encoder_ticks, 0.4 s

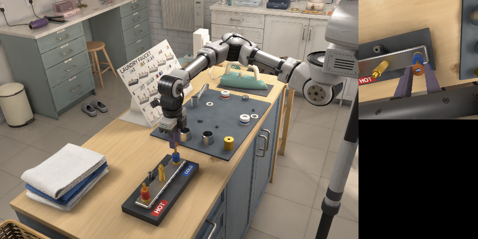R joints 10 104 -92 97 -77 86 84, 644 332 140, 0 -1 -100, 5 -100 1, 24. Torso joints 676. Base. Camera 106 1108 838, 46 -70 -54, -85 -52 -5
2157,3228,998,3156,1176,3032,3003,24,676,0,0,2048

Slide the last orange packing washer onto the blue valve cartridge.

2157,3225,996,3155,1174,3031,2998,0,676,0,0,2048
